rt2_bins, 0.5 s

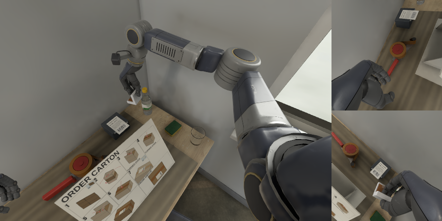R 570 -61 371, -35 -16 -92, 68 63 -37, 11, tips 15 33 124, 21 58 126, 4 60 125, -13 56 121, -28 56 110. L 333 385 289, -38 -9 -92, -92 7 38, 25, tips 15 -27 124, 21 -66 125, 4 -66 125, -13 -67 121, -28 -69 109. Base. Head -20 50. Camera 107 -25 798, 60 -22 -77, -34 -94 0

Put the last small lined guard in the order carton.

0 129 126 128 128 128 128 254 128 128 128 128 128 128 128 128 128 128 128 128 128 128 128 129 126 129 128 128 128 190 128 128 128 128 128 128 128 128 128 128 128 128 128 128 128 117 143 129 128 128
